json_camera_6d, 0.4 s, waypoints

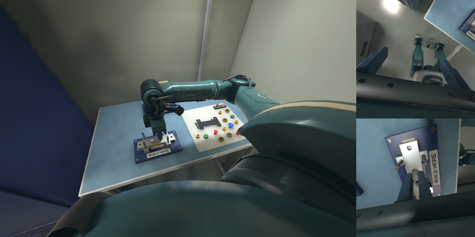R -78 69 499, -1 70 72, 29 69 -67, 12. L -332 85 115, 0 70 71, 82 -40 40, 110. Base. Head -34 46. Camera 478, 0 -70 -71
{"right": {"position": [-0.078, 0.069, 0.499], "rotation": [0.956, -0.207, 0.208, 0.293, 0.687, -0.665], "gripper": 0.012}, "left": {"position": [-0.332, 0.085, 0.115], "rotation": [-0.566, -0.589, 0.577, 0.824, -0.405, 0.396], "gripper": 0.110}, "base": [0.000, 0.000, 0.000], "head": [-0.601, 0.795]}

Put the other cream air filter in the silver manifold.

{"right": {"position": [-0.079, 0.075, 0.505], "rotation": [0.956, -0.206, 0.207, 0.292, 0.687, -0.665], "gripper": 0.000}, "left": {"position": [-0.332, 0.085, 0.115], "rotation": [-0.566, -0.589, 0.577, 0.824, -0.405, 0.396], "gripper": 0.110}, "base": [0.000, 0.000, 0.000], "head": [-0.599, 0.794]}
